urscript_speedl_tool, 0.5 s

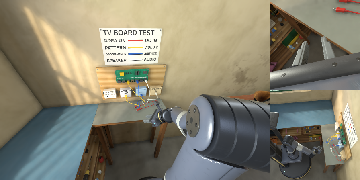R 81 508 430, -60 67 43, 54 -6 84, 32. Base. Head -8 32. Camera 1358, 0 53 85, 100 0 0

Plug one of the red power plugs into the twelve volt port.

speedl(in_tool([-0.021, 0.106, 0.059, 0.41, 0.15, -0.49]), a=5)
rq_move(182)
set_base([0.000, 0.000, 0.000])
set_head([0.00, 0.00])
